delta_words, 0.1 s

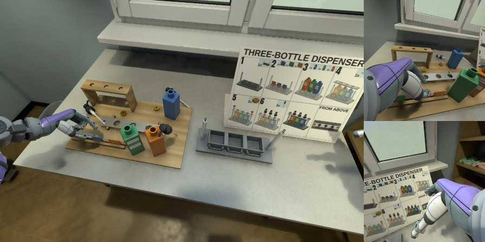R 453 331 241, -43 78 46, 74 0 68, 96, tips 15 -12 123, 21 106 124, 4 106 125, -13 107 122. L -306 482 304, 67 74 -6, -10 0 -100, 9, tips 15 -30 125, 15 -64 125, 6 -44 75, -10 -41 66. Base. Head 3 54. Camera 574, 0 81 58, 100 0 0

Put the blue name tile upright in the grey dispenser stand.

R right 0t500500500r500500500 L down 6 tipaway 0 open 1t500500500i499499500m500500500r500500500 E500499
